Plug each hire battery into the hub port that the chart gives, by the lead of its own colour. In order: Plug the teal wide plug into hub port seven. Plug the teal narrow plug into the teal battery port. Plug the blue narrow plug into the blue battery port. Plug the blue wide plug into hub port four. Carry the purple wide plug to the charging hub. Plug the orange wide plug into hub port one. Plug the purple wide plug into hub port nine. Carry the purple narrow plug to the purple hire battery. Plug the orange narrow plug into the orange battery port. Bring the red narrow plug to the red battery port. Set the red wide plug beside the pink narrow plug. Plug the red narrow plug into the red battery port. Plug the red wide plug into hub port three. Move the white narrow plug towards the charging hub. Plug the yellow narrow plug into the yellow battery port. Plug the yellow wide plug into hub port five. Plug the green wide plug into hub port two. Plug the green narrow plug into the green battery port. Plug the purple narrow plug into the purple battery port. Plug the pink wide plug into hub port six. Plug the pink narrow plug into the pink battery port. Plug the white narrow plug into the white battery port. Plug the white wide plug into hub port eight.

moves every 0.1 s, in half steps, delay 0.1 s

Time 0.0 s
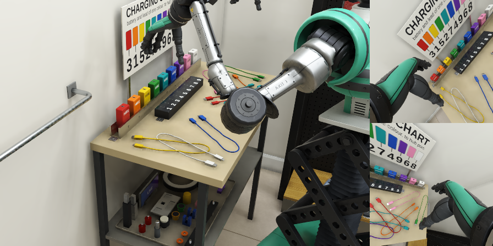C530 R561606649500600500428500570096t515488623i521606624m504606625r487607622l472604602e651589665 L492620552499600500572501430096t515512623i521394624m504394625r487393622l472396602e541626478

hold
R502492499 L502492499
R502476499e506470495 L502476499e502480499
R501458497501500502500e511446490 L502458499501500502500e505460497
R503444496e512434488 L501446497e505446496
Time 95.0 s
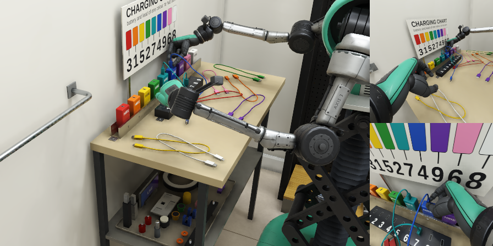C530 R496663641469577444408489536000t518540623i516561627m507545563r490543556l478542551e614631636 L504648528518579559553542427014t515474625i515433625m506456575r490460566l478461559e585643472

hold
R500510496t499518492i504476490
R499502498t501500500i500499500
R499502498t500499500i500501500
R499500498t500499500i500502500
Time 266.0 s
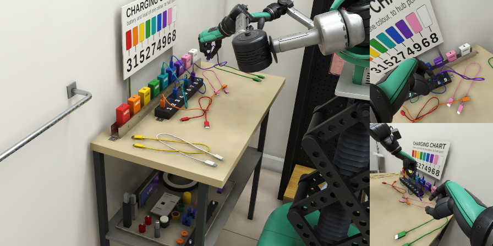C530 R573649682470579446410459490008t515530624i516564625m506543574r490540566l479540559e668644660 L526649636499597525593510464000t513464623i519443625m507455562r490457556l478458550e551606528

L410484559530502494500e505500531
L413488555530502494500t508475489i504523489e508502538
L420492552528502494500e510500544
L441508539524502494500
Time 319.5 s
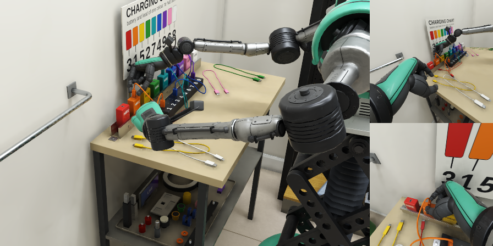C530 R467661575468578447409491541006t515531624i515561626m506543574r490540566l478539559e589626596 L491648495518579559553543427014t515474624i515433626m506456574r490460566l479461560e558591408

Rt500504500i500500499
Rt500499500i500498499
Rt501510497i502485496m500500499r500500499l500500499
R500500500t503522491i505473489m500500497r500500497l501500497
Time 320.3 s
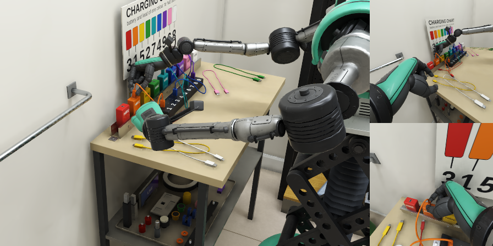C530 R467662575468578447409491541000t515535624i516556625m506544571r490540563l479539556e589626596 L491648495518579559553543427014t515474624i515433626m506456574r490460566l479461560e558591408

Rm500500497r500500497l500500498
hold
Rm500500497r500501497l500501498
hold
Rm500500497l500501498
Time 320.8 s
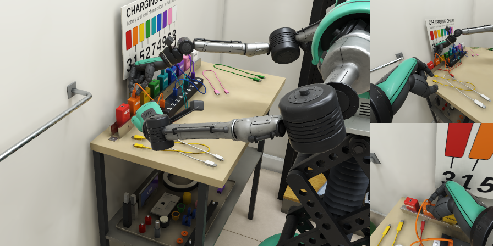C530 R467662575468578447409491541000t515535624i516557625m506544566r490540558l479540553e589626596 L491648495518579559553543427014t515474624i515433626m506456574r490460566l479461560e558591408

R500500500m500500497r500501499
R499502498500496500500
R499504498500494500500
R500506500m500501499r499501499l500501499
hold
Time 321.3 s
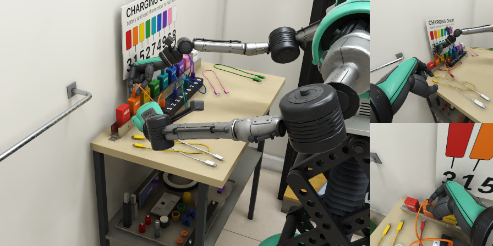C530 R467662575469578446408491539000t515535624i516557625m506544563r490541557l478541551e588625596 L491648495518579559553543427014t515474624i515433626m506456574r490460566l479461560e558591408

hold
hold
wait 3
R498508501500498500500t505535481i508465479r500501500
R497510499500496500500t505537480i508464478
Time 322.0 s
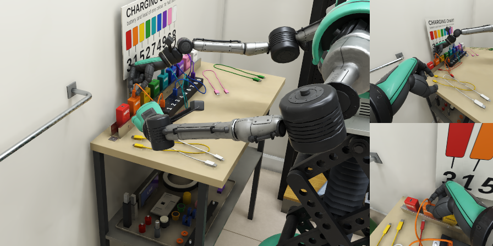C530 R467662575469578446408491538000t515535624i516557625m507545562r490542556l478542551e588625596 L491648495518579559553543427014t515474624i515433626m506456574r490460566l479461560e558591408

R497512503
R499512507499498498500
R501514502499498498500
R500514496501498497500
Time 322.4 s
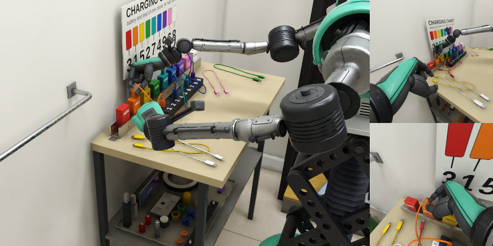C530 R466662575470578445407491536000t517536624i516557625m507545562r490543556l478542550e587624596 L491648495518579559553543427014t515474624i515433626m506456574r490460566l479461560e558591408

R501514497502498499500
R501512502
hold
hold
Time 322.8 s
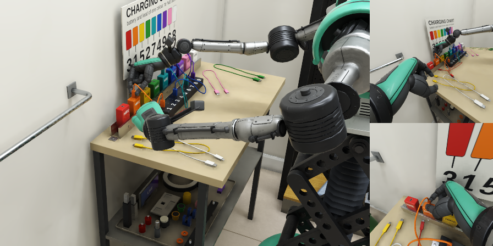C530 R466662575470578445407490535000t517536624i516557625m507545562r490543556l478542550e587624595 L491648495518579559553543427014t515474624i515433626m506456574r490460566l479461560e558591408

hold
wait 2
R500516500
R499520498499498498500t502536481i508463478
R501522502
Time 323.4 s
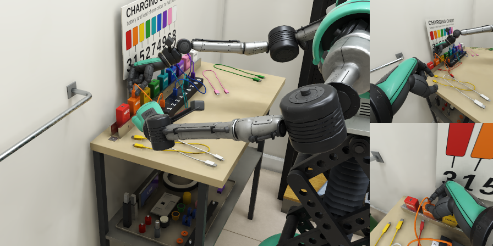C530 R466662575470578445407490535000t517536624i516557625m507545562r490543556l478542550e587624595 L491648495518579559553543427014t515474624i515433626m506456574r490460566l479461560e558591408

R502524505
R503526501
R503528497
R504528498
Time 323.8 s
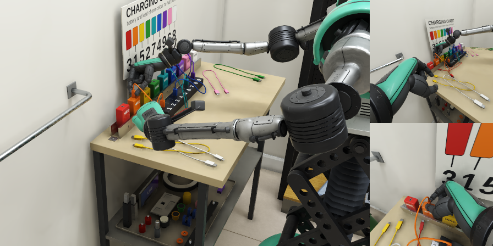C530 R466663575470577444407489535000t518537623i516557625m507545562r490543556l478542550e587624595 L491648495518579559553543427014t515474624i515433626m506456574r490460566l479461560e559591408

R503528501
Rt500534482i508462477
R502524499t502535481
hold
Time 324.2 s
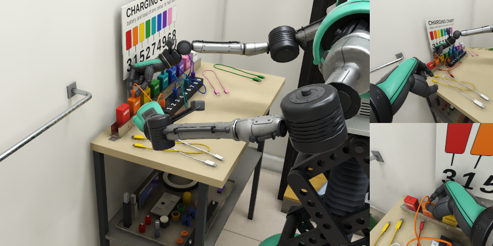C530 R466663575470577444407489535000t518537623i516557625m506545562r490543556l478542550e587625595 L491648495518579559553543427014t515474624i515433626m506456574r490460566l479461560e558591408

hold
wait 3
R502512499t500519493i504479491
R502502499t499500500i500499500
R501502497t500499500i500501500
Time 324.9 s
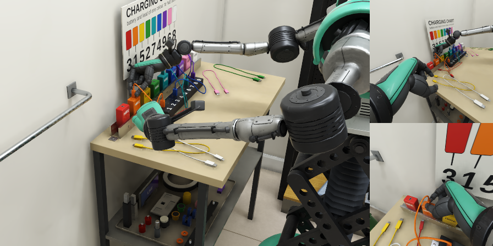C530 R466663575470578444407489535000t519537623i516558626m507545562r490543556l478542550e587625595 L491648495518579559553543427014t515474624i515433626m506456574r490460566l479461560e558591408

R500500500501500497500t500498500i500501500
R501496502i500501499
R504486505t500498500i500501500
R507474510t499494500i500506499m500499505r500499502l500498503e507496521
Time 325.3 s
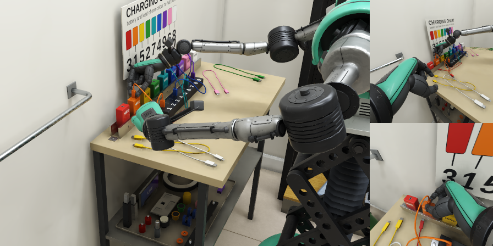C530 R467663575472578445407491535004t519534623i515561626m507545562r490543556l478542550e588625595 L491648495518578559553543427014t515474624i515433626m506456574r490460566l479461560e559591408

R511464515t498494500i500506499m500499504r500498506l500499503
R515450520t497495501i499504500m500499508r500499505l501498506
R519438522i499501500m500500504l501499503
R524430524m500501504r500500502
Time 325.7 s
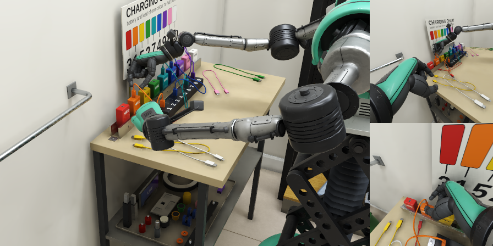C530 R469656578472578445407491535012t517529624i515567625m507544568r490541561l478540554e590624600 L491648495518578559553543427014t515474624i515433626m506456574r490460566l479461560e559591408

R532430523t499500500m500500502r500500502l500500502
R551450511501496502500m500500502r500500502l500500503
R568472496502494504500m500500502r500500502l500500502
R586496482502492504500m499500502r500500502l501500502
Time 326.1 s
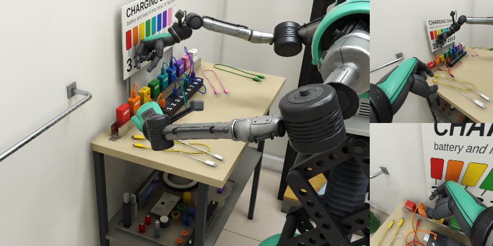C530 R476642582471578445407490534012t516528624i515566625m507544572r490541563l478539558e595625608 L491648495518578559553543427014t515474624i515433626m506456574r490460566l479461560e559591408

R597510472502492505500
R603518466502490505500m500500502r500499501e590534530
R603518466502490505500m500500501e591526528
R601520466502490505500r500499501e589520524
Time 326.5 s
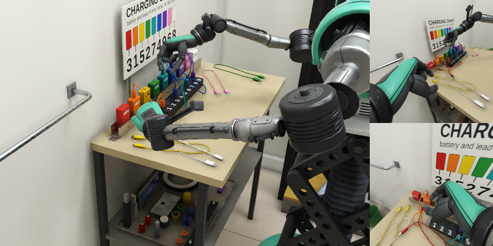C530 R492643578471579446406486530012t515528624i515566625m506543573r490541565l479539559e612633615 L491648495518578559553543427014t515474624i515433626m506456574r490460566l479461560e558591408

R596520469502492505500
R576514475500492504500
R552508484499494503500
R525506491501496502500
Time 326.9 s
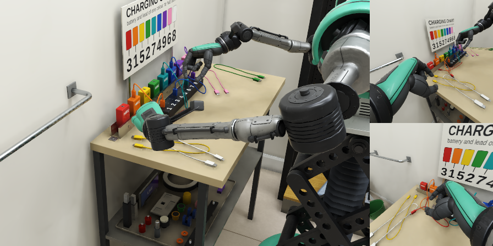C530 R515646571471578445405481524012t515528624i515566625m506543574r490540566l479539559e629636619 L491648495518578559553543427014t515474624i515433626m506456574r490460566l479461560e558591408

R507504497
R502502499
hold
hold
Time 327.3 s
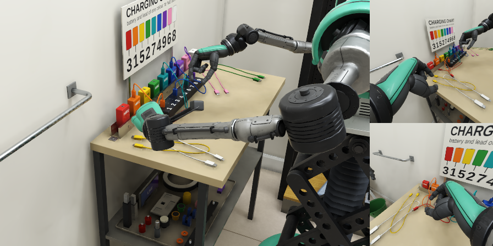C530 R518647570471578445405480522012t515528624i515566625m506543574r490540566l479539559e633636619 L491648495518578559553543427014t515474624i515433626m506456574r490460566l479461560e559591408

hold
R494508501502506499500i500499500
R487518501502512499500t500510498i501491498m500500499r500500499l500500499
R478534499503520497500t499502500i500499500m500500501r500500499l500499500
R470546500507528495500t500506499i501495499m500501500
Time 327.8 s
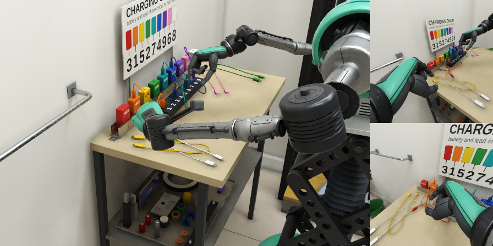C530 R517649570469579447405480526009t515530624i515564625m506543574r490540566l479539559e632637618 L491648495518579559553543427014t515474624i515433626m506456574r490460566l479461560e559591408

R463556501508534494500t502517494i503483494m500500498r500501498l500500498
R461560502508536494500t500501500i500499500m500500499r500500501l500501500
R465562500508534494500t501509497i501492497m500500498r500500499l500501499
R473562499507528495500t499490503i498509503m500500502r500500501l500500501
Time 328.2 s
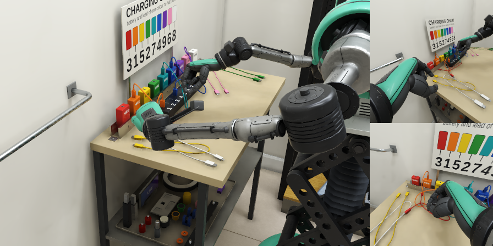C530 R509660571462583459413482545000t516541621i517553622m506544573r490540565l478539558e628645606 L491648495518579559553543427014t515474624i515433626m506456574r490460566l479461560e559591408

R485558500505518498500r500500501
R494552501504512498500
R498540501
R498526501
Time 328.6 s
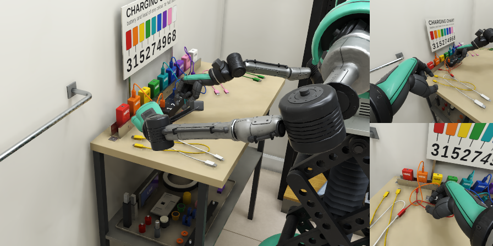C530 R505673571459585468420483557006t515532624i515561625m506544575r490540566l478539559e626649596 L491648495518579559553543427014t515474624i515433626m506456574r490460566l479461560e558591408

R500512500500502500500
hold
hold
hold
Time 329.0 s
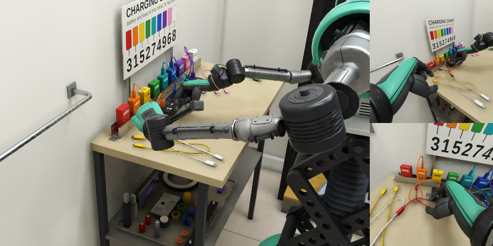C530 R505676571458585468421483558007t515531624i515562625m506544575r490540566l478539559e626649595 L491648495518579559553543427014t515474624i515433626m506456574r490460566l479461560e559591408

hold
R500506504495498502500
R500512511485498505500
R501522517475498507500e515494524
R501528522468496507500e516490530
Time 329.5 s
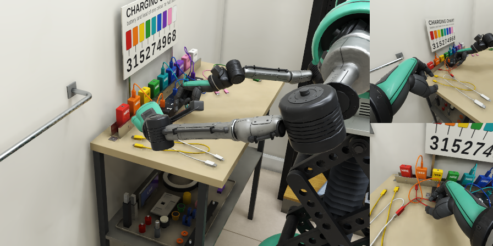C530 R505677572457583464420484558007t515531624i515562625m506544575r490540566l478539559e628649596 L491648495518578559553543427014t515474624i515433626m506456574r490460566l479461560e558591408

R500530524466496508500
R500526524471496508500
R501522517481498506500
R501518508490500502500
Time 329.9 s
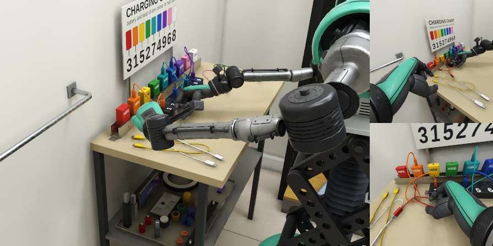C530 R505683576454570445419493559007t515531624i515562625m506544575r490540566l478539559e630647602 L491648495518579559553543427014t515474624i515433626m506456574r490460566l479461560e558591408

R501518502496500500500
R500516500
R500512500
R501510497
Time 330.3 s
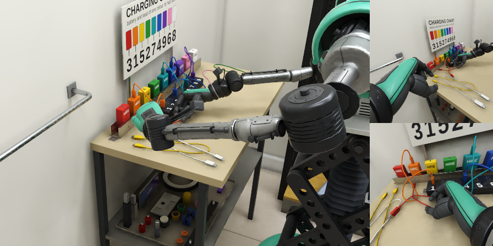C530 R505686577453567442419495559007t516531624i515562625m506544575r490540566l478539559e630647603 L491648495518578559553543427014t515474624i515433626m506456574r490460566l479461560e558591408

hold
Rt497499500l501500501
Rt496499500
R502508499500500500500
Rt495499500
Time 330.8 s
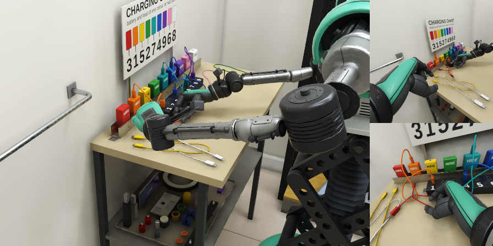C530 R505687577453567442419495559006t517531624i515562625m506544575r490540566l479539560e630647602 L491648495518579559553543427014t515474624i515433626m506456574r490460566l479461560e558591408

hold
Rt496501500i500499500
Rt497503500i500496500
hold
Rt498504500i501496500
Rt497504500i500496500
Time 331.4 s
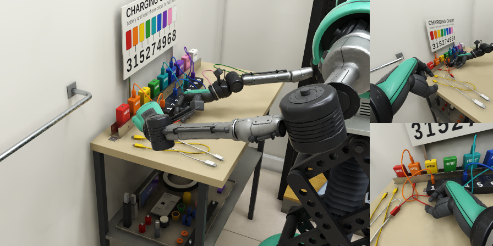C530 R505686577453566442419494559004t518533624i516559625m506544575r490540566l479539560e630647602 L491648495518578559553543427014t515474624i515433626m506456574r490460566l479461560e558591408

Rt497504500i500496500
Rt497505500i500496500
Rt497505500i500496500
R500506500t497506500i501496500
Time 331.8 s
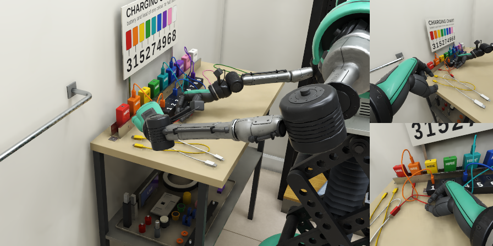C530 R505687577453566442419494559000t518536625i516555625m506544575r490540566l479539560e630647602 L491648495518578559553543427014t515474624i515433626m506456574r490460566l479461560e558591408

R504498500t497506499i501495499
R507490501t497508499i501494499
R509482500
R509478500t498507499
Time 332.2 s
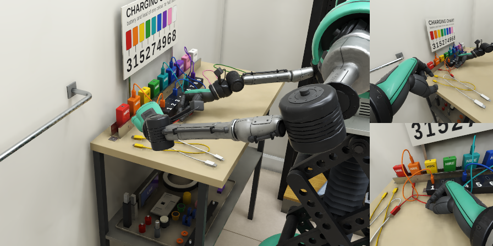C530 R506686577453567442419495559000t517540625i517552626m506544575r490540566l479539560e631647603 L491648495518578559553543427014t515474624i515433626m506456574r490460566l479461560e558591408

R510478502t499509497i501493498m500500499r500500499l500500499
R511480504t501517494i502487495m500500497r500500497l500500497
R505488502t503524491i504480491
R502496499t503524492m500500497r500500497l501500497
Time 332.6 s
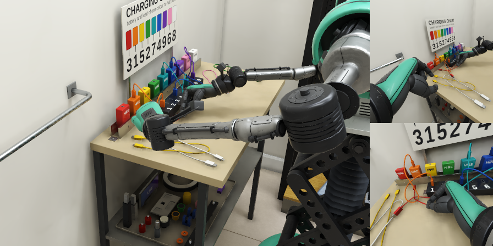C530 R507682577453567442419495559000t514541626i517551625m506544574r490540566l479539559e633646604 L491648495518578559553543427014t515474624i515433626m506456574r490460566l479461560e558591408

Ri504480491m500500497r500500497l501500497
Rm500500497r500500497
Rm500500497r500500497l500500498
Rm500500497r500500497l500500498
